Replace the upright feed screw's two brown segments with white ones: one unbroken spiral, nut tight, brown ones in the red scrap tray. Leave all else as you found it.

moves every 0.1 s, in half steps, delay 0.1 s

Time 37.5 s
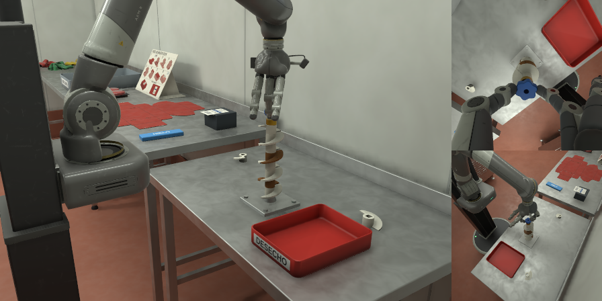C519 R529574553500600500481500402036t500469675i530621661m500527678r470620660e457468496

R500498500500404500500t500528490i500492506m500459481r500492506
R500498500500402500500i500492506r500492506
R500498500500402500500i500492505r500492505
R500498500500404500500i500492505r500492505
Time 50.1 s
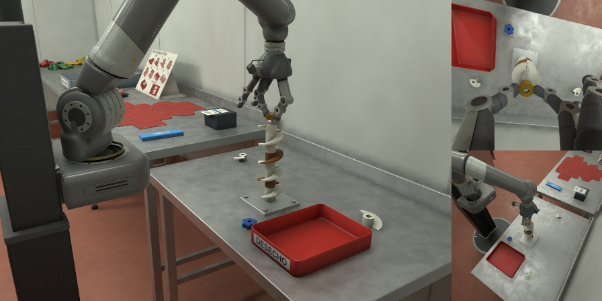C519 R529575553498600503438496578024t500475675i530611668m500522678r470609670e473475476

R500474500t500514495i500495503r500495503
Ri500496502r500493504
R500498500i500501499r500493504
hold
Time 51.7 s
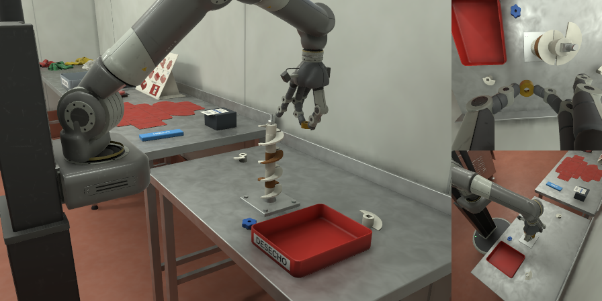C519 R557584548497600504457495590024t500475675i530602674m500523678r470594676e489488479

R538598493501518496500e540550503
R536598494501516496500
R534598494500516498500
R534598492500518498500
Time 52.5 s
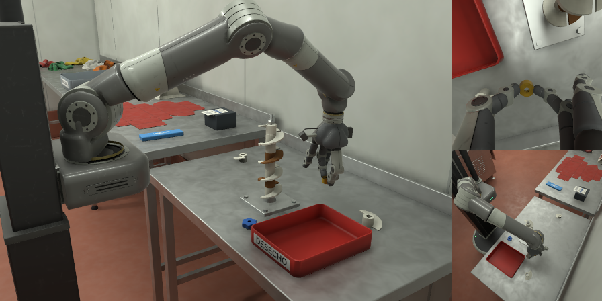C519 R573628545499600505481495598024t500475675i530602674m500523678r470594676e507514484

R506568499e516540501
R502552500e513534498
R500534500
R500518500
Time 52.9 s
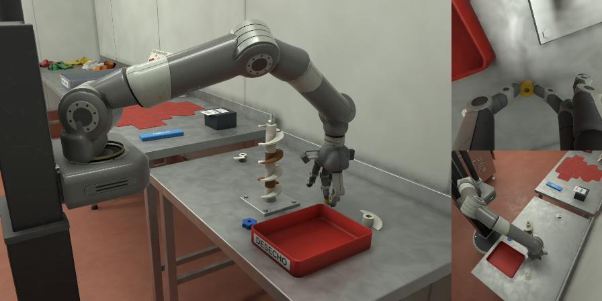C519 R575644544500600505485495599024t500475675i530602674m500523678r470594676e511524485

R500506500500500500500
hold
hold
hold
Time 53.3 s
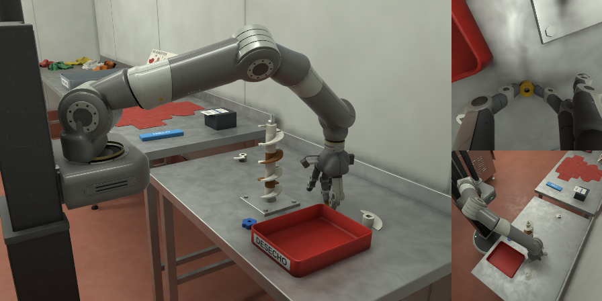C519 R575646544501600505485495599024t500475675i530602674m500523678r470594676e511526485

Rt500510497i500504498m500483494
Rt500503499i500501499m500495499
Rt500499500i500500499m500501500
Rt500498500i500499501m500502500
Rt500497500i500496502m500503500
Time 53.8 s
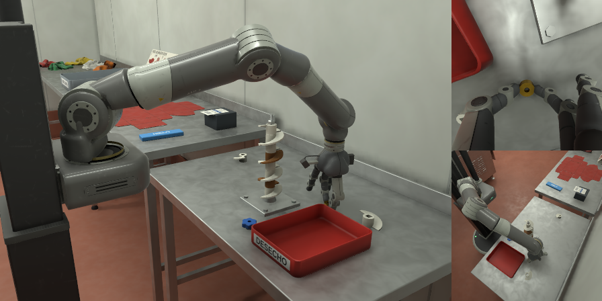C519 R575646544501600505485495599027t500474676i530602673m500525678r470594676e511526485

Rt500495500i500498502m500504500r500502499
Rt500492500i500511493m500507500r500515492
Ri500518487r500517491
Rr500517490
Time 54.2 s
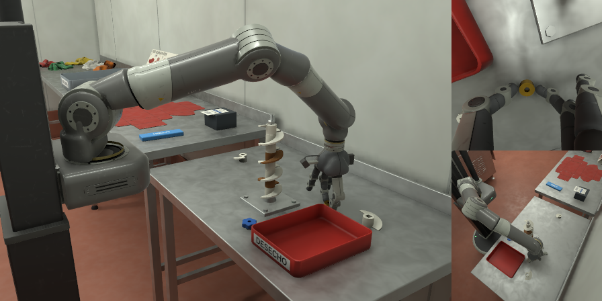C519 R575646544501600505485495599038t500468676i530607671m500530678r470602673e511526485

Ri500507495r500515489
R500498500r500513490
R500488500i500512490r500510492
R498474500i500510491
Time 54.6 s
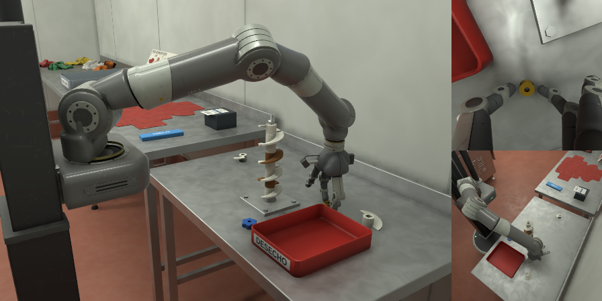C519 R575646544500600505485495599044t500465676i530615665m500532678r470620660e511526485

R498452500r500503498
R498432502500502498500i500504496
R491422502501504496500i500505496
R483416503501504494500
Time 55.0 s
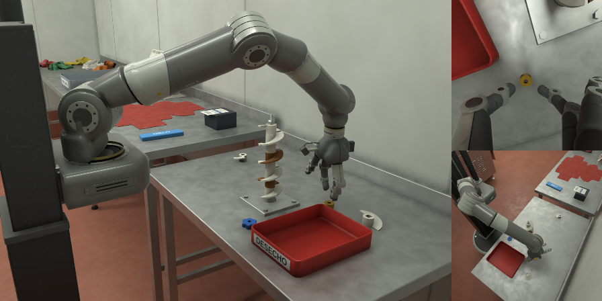C519 R575634545502600505486495599044t500465676i530620661m500532678r470625657e509519484

R473410503501508492500e461424481
R464406506502512488500i500501499e451416481
R460406509501512484500e441412489
R457406510501514484500
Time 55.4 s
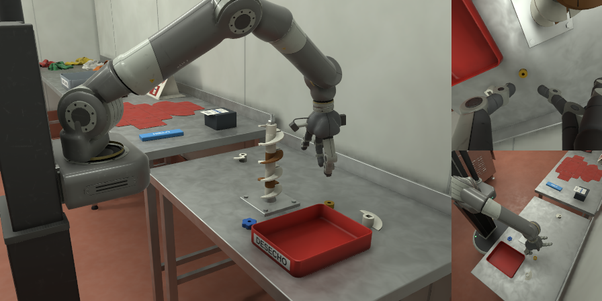C519 R568613546511599506492495600044t500465676i530625657m500532678r470625657e500502480

R458406508501514484500
R458406507501514484500
R458406508501514484500
R455408512499514484500
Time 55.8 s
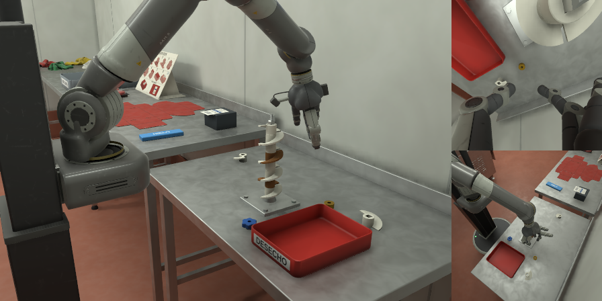C519 R559592547525597505503494600044t500465676i530625657m500532678r470625657e483482480

R449412511499514484500
R441418511499516482500
R428432515497516481500
R415450521495518481500
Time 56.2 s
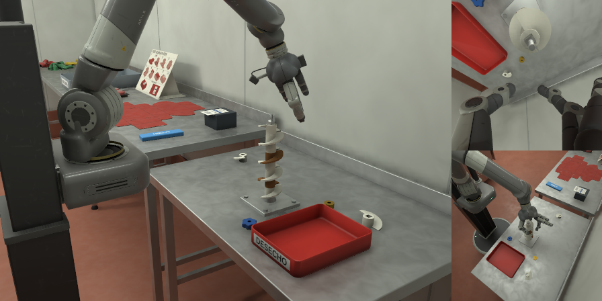C519 R547573550540592502513493599044t500465676i530625657m500532678r470625657e462468483

R407476521496518479500
R405498521495516481500
R419514518497514485500
R443528514498510489500
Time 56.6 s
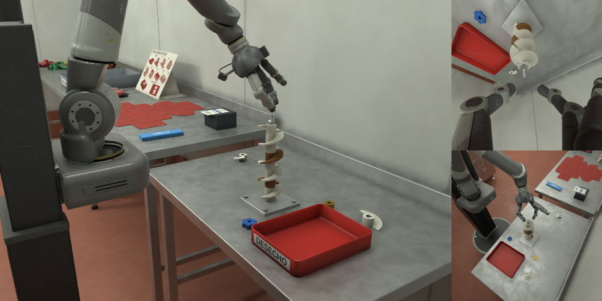C519 R527569554553585493525492597044t500465676i530625657m500533678r470625657e442462489

R475542504497506493500
R503552496498504498500e547514511
R523554494500502500500
R530548491
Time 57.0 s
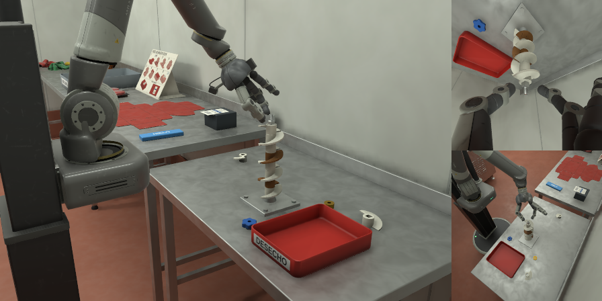C519 R523578555557582490529492595044t500465676i530625657m500533678r470625657e445463492

R522534492
R513520494
R507510497
hold
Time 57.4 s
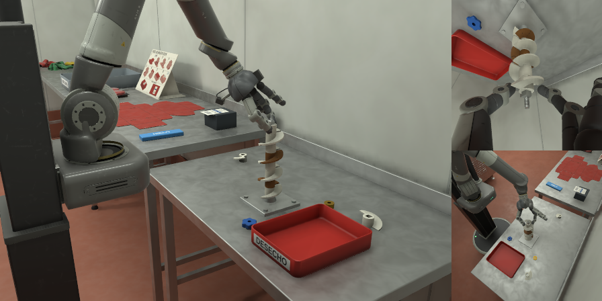C519 R528585553556582489529492595044t500465676i530625657m500533678r470625657e453465493

hold
hold
hold
Rt500505500m500494500
Rt500512500m500487500
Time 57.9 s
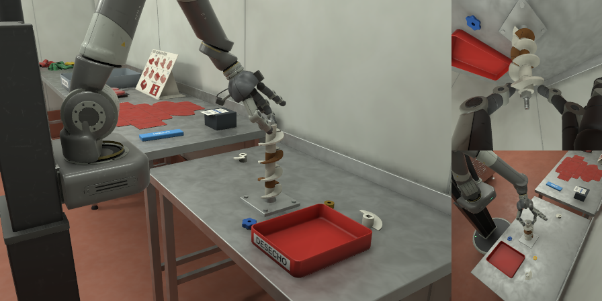C519 R528585554557582490529492595044t500465676i530625657m500533678r470625657e453466493

Rm500487500
Rt500512500m500488499
Rt500502499m500495498
Rt500507497i500496504m500486494r500497503
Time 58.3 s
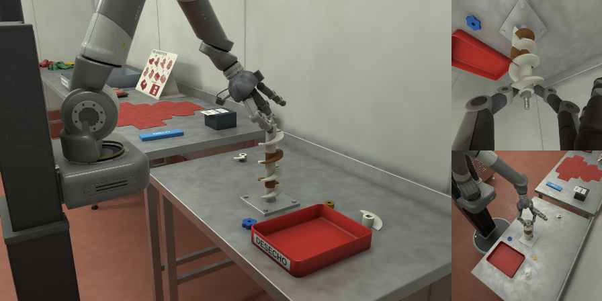C519 R528585554557582490529492595028t500473676i530625657m500524679r470625657e453466493

Rt500513494i500493506m500477490r500493506
Rt500515494i500493506m500476490r500491508
R500498500t500516494i500492506r500492506
R500490500i500492506r500492506
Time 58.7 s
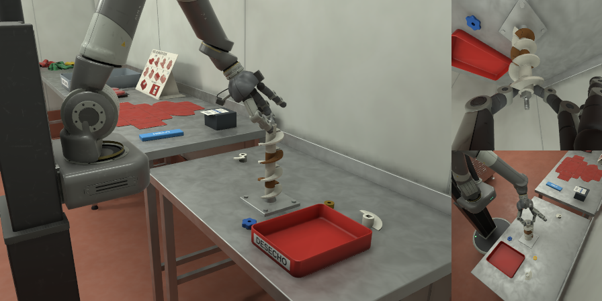C519 R528585554556582490529492595026t500473676i530619662m500522678r470619662e453466493

R500476500i500492506m500476491r500493505
R500458500i500492505
R500444500i500492505
R500438500i500493504r500501499
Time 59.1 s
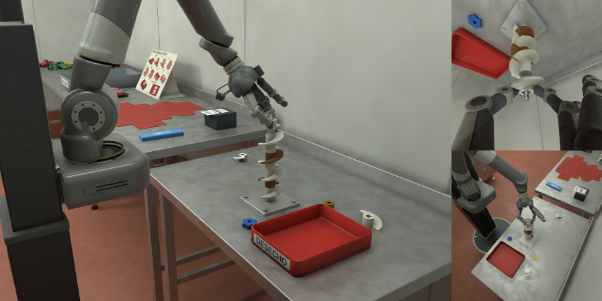C519 R528580554557582490529492595026t500473676i530610668m500522678r470607671e449464492

R500440500i500492504
R500456498
R500474500i500494503
Ri500494503
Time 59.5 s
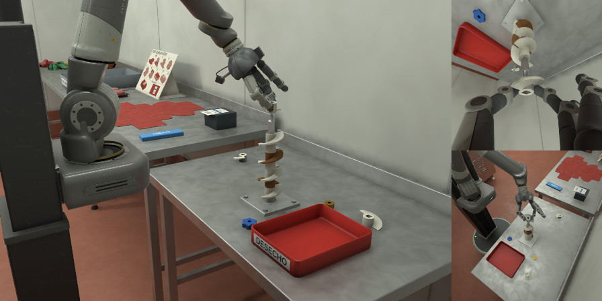C519 R528568553557582490529492595026t500473676i530601673m500522678r470603673e441461489

R500498500
hold
hold
R490500500
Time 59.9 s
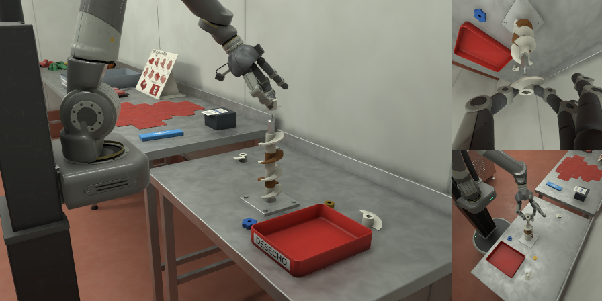C519 R527567554556582490529492595026t500473676i530595676m500522678r470603673e440461489

R477502504500502500500
R456510508498504500500
R439522513498506500500
R432546514500508500500
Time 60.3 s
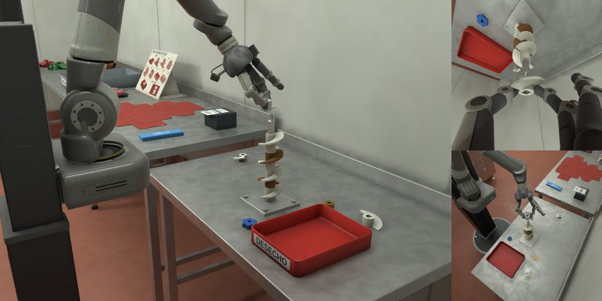C519 R522568554556582489530492595026t500473676i530595676m500522678r470603674e438461490

R432568514500510500500
R441582511500510502500e553518530
R447588511500508502500e564524536
R450590509500508502500
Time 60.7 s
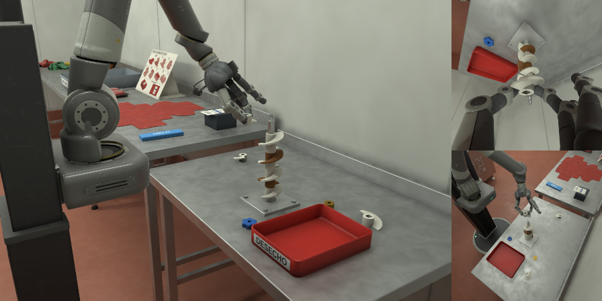C519 R508581557556582484537493593026t500473676i530595676m500522678r470603674e445463495

R449590511500508502500
R449590511500508502500
R450590509500508502500
R450588509500508500500
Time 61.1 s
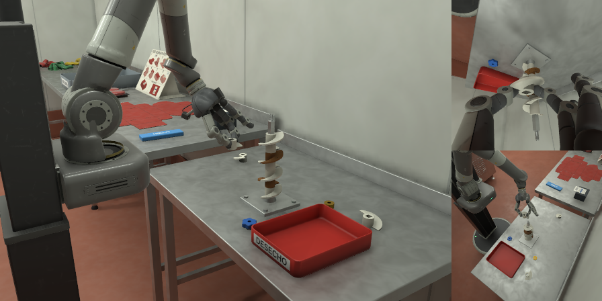C519 R496602559554582480543493590026t500473676i530595676m500522678r470603674e458471507

R450588509502508500500e544558571
R453588510502508502500e540564568
R460586507500508502500e532566569
R468584506e525566564
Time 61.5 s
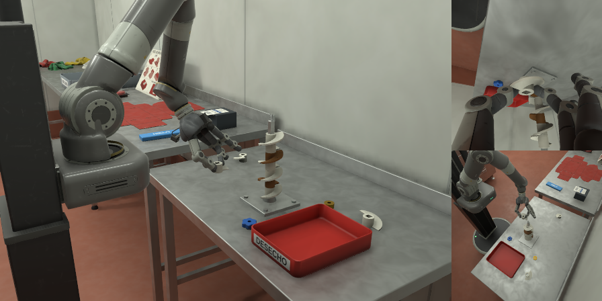C519 R485622561552582477549493587026t500473676i530595676m500522678r470603674e468484524

R479578504502502500500e523562553
R487566502
R494552499
R498532500500500502500
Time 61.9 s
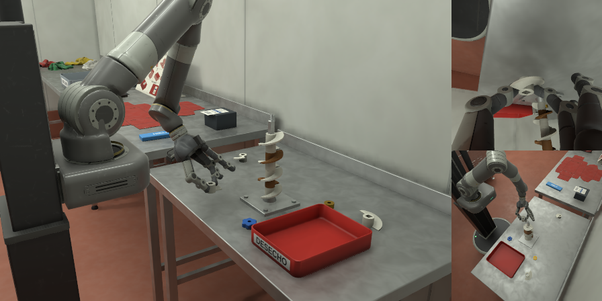C519 R480639562551582475552493585026t500473675i530595676m500522678r470603674e473498536

R500518500
hold
R500502500
hold
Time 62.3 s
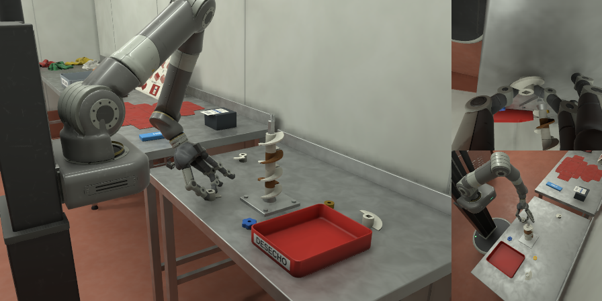C519 R480644562551582475552494585026t500473675i530595676m500522678r470603674e474502539

hold
Rt500512496m500482494r500504498
Rt500504499m500494498r500501499
Rt500499500m500501500r500499500
Rt500498500m500502500r500499501
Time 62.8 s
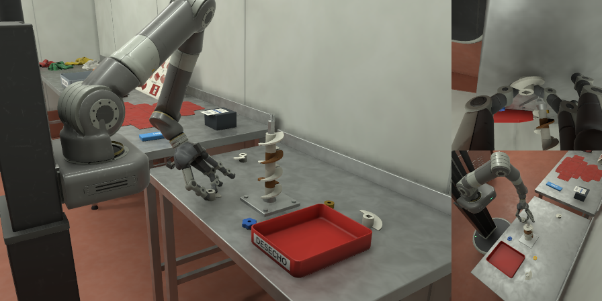C519 R480644562551582475552494585026t500473676i530595676m500523678r470604673e474502539

Rt500497500m500503500
Rt500496500m500503500
Rt500492500i500514492m500508500r500510493
Rt500495500i500519489r500511492
Ri500520488m500505500r500516488
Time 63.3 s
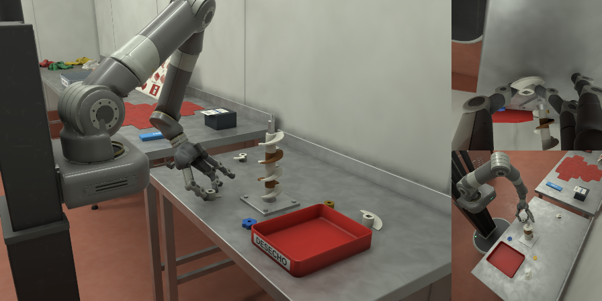C519 R480644562551582475552494585036t500468676i530597675m500528678r470605672e474502539

Ri500517488r500512491
R500498500i500512491r500510492
R496488501i500508493r500506495
R491476504
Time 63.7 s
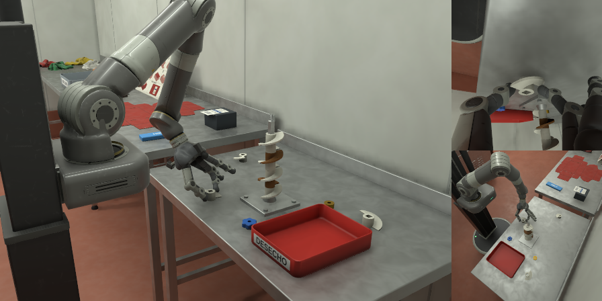C519 R480644562551582475552494585044t500465676i530620661m500532678r470622660e474502539

R486458508i500501499r500502498
R488438510i500505496
R498424510i500505496
R513416506500502498500r500503497e481444450
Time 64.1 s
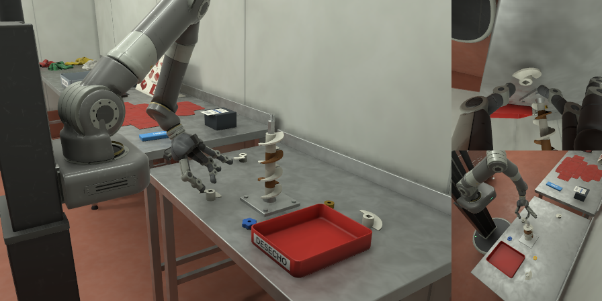C519 R477635564551583475551494585044t500465676i530622660m500532678r470623659e470495535

R537416499
R556420492498502500500
R567422490
R571422491
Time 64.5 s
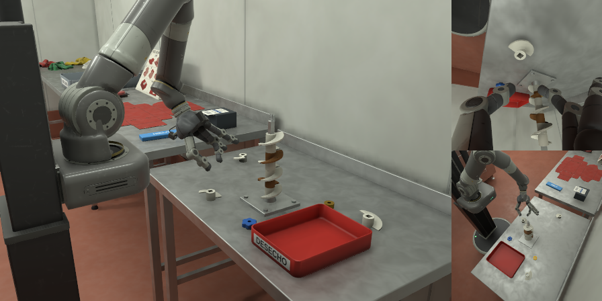C519 R485617564551582475552493585044t500465676i530624658m500532678r470622659e466482522

R571424491498502500500
R569424490
R569424490e482474452
R569424488
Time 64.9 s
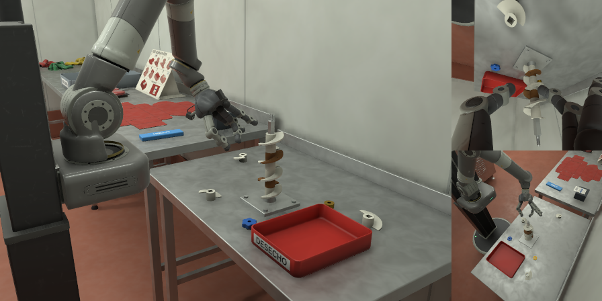C519 R500599562551582474553494585044t500465676i530623658m500532678r470622659e461473510

R569430488498502500500
R567442488
R562474483
R557506478500502498500
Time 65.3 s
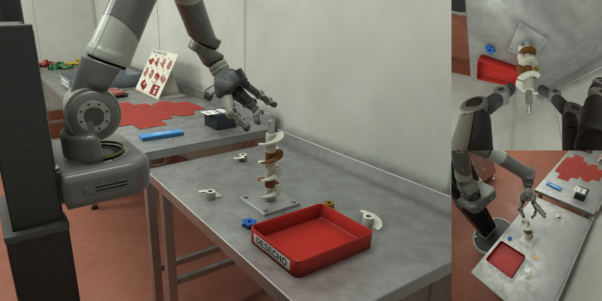C519 R515584560550582473553495584044t500465676i530623658m500532678r470622659e458469501

R547532478
R533542484
R521536486
R514522490
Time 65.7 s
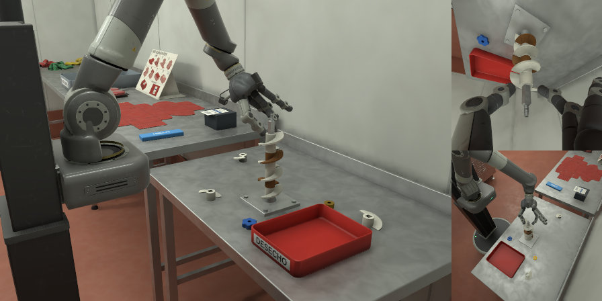C519 R526589555550582472554495584044t500465676i530623658m500532678r470622659e463472501

R505512495
hold
hold
hold
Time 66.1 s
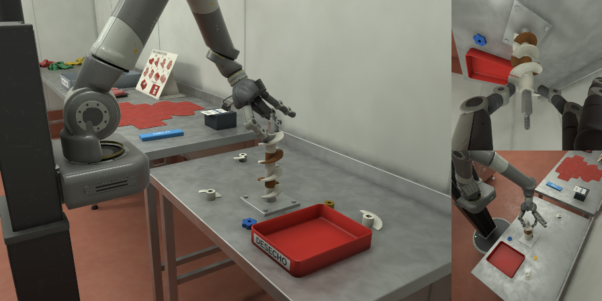C519 R528592554550582473554495584044t500465676i530623658m500532678r470622659e465473502

Rt500508500m500491500r500502498
Rt500512500m500487500
Rt500512500m500487500
Rm500497500
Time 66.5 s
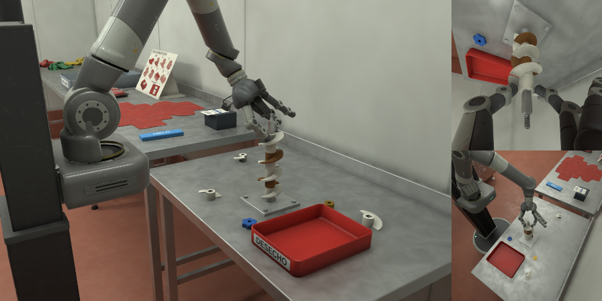C519 R528592554550582473554495584030t500472676i530623658m500525679r470622660e465473502

Rt500504498i500499500m500491496r500502498
Rt500509496i500496503m500482492r500498501
Rt500513494i500493506m500475489r500494505
Ri500493505m500477491r500493506
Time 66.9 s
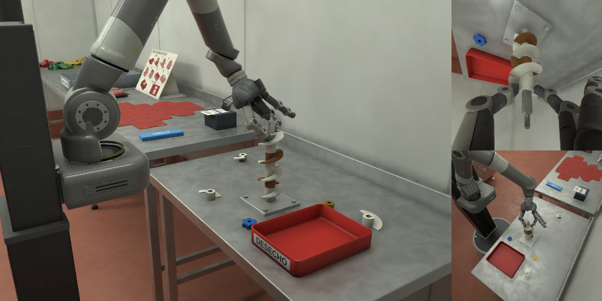C519 R528592554550582473554495584027t500473676i530617663m500523678r470618663e465473502

R500494500t500516494i500494504m500477491r500494504
R500486500t500515495i500495504r500495504
R500472500i500492505r500495503
R500456500i500492505r500494504
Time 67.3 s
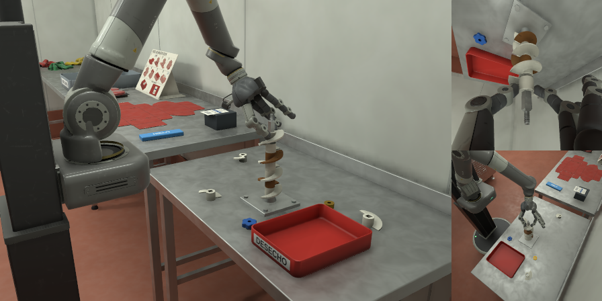C519 R528590554551582473554495584026t500474675i530611668m500523677r470611668e464472501

R500440500i500495503e473482481
R500428500i500496502r500495503e469480478
R500428500
R500436500i500496502
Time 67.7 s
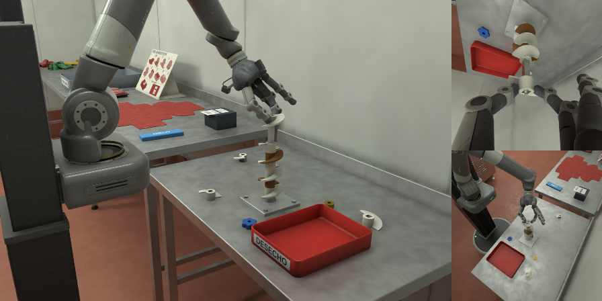C519 R528576554551582473554494584026t500474675i530603673m500523677r470604672e458468497

R500450500i500496502r500498501
R500468500
R502482500
Ri500497501r500498501
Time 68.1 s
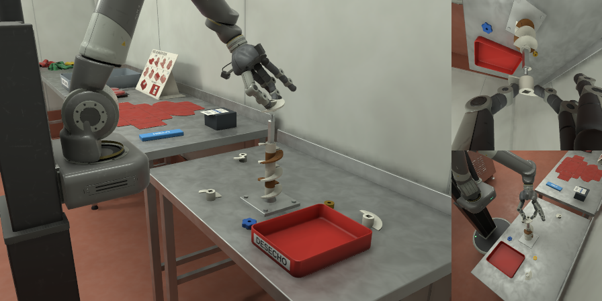C519 R528566554550582473554494584026t500474675i530599675m500523677r470602673e452465495

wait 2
Ri500498501r500498501
R494500499
R485498495
R465498493
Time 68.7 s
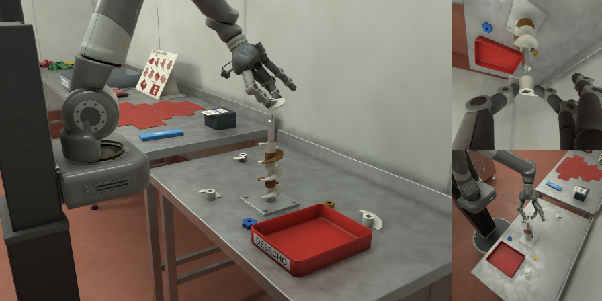C519 R527566554550582473554495584026t500474675i530595676m500523677r470600675e451465495

R443502489
R427518487498500500500
R419540485
R429562487
